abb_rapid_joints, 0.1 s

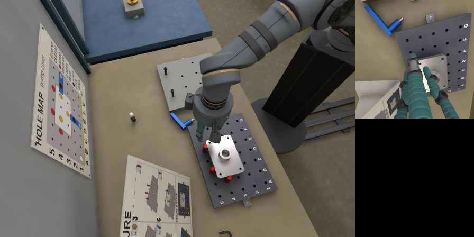R joints 1 21 53 66 -19 69 55, 661 -185 968, 3 -1 -100, -99 11 -3, 38. Torso joints 824. Base. Camera 923 -52 1606, -34 -33 -88, -64 77 -4
MoveAbsJ [1.3,21.0,53.0,66.3,-19.1,69.4,54.9], vmax, fine, tool0;
g_MoveTo 38.2;
Set_torso [824.1];
Set_base [0.0,0.0,0.0];

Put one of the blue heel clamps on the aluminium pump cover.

MoveAbsJ [4.0,24.0,57.1,58.3,-19.7,73.5,74.4], vmax, fine, tool0;
Set_base [0.1,-0.2,0.0];
